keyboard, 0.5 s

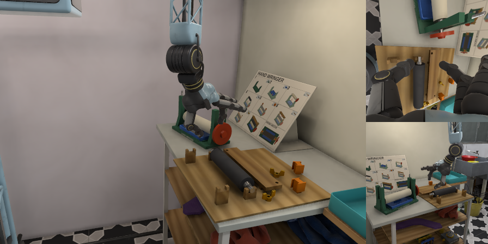R 105 328 919, 35 86 37, 84 -47 28, 62, tips 0 -44 176, 30 125 157, 0 41 178, -30 125 157. Camera 471, 1 33 94, 100 -3 0

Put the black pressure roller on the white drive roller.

> d39 f24 s88 k14 e3 j9
